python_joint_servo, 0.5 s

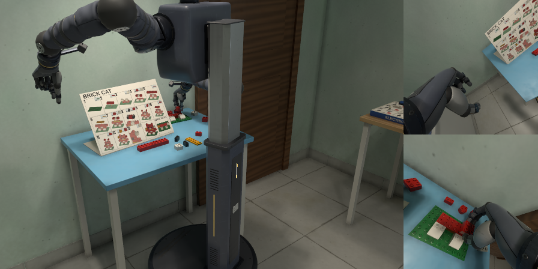R joints -9 19 13 99 9 -58 19, 448 -421 68, 0 0 -100, 91 -42 0, 27, tips 16 25 124, 23 67 125, 6 67 125, -10 42 56, -22 42 51. L joints 62 129 -77 131 114 -37 -28, 291 449 373, 0 0 -100, -94 34 0, 31, tips 15 -15 124, 15 -78 125, 6 -43 74, -10 -40 66, -21 -40 59. Torso joints 830. Base. Camera -778 1125 722, 52 -76 -39, -82 -57 -1
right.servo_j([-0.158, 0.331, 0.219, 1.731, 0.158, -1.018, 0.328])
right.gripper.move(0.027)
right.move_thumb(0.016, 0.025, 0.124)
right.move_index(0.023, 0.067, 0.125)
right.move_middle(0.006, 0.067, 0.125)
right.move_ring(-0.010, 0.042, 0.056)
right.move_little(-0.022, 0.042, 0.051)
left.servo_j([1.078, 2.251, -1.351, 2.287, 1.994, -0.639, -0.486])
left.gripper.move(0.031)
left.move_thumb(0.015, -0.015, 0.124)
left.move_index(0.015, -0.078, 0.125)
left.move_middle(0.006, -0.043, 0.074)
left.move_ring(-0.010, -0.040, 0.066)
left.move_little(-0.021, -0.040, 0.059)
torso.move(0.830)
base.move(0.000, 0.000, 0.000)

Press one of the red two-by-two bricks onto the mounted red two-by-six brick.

right.servo_j([-0.154, 0.325, 0.213, 1.687, 0.153, -0.976, 0.324])
right.gripper.move(0.011)
right.move_thumb(0.019, 0.062, 0.109)
right.move_index(0.022, 0.047, 0.118)
right.move_middle(0.005, 0.048, 0.117)
right.move_ring(-0.010, 0.043, 0.056)
right.move_little(-0.022, 0.041, 0.051)
